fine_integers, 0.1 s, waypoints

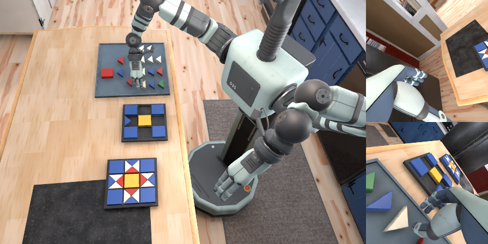R 367 -405 51, 0 1 -100, 46 89 1, 28, tips 13 19 104, 20 60 106, 6 60 106, -8 34 55. L 474 281 412, -1 1 -100, -100 0 1, 81, tips 13 10 103, 18 -89 104, 3 -89 105, -11 -90 102. Base. Camera 760 390 1021, -38 -42 -82, -82 57 8
36715,-40487,5097,-7482,-30498,-142,2802,1269,1897,10450,1966,5956,10567,550,5961,10572,-822,3370,5540,47391,28108,41187,-22195,22228,129,8060,1260,1028,10332,1775,-8898,10427,336,-8947,10526,-1056,-9014,10208,0,0,0

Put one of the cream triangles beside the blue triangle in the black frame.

33867,-43521,5110,-12307,-28872,-34,2827,1258,1914,10449,1962,5950,10569,551,6043,10574,-825,3373,5508,47296,27974,41766,-22199,22217,4,8060,1259,1027,10332,1776,-8897,10428,336,-8946,10526,-1057,-9014,10208,21,-3,7
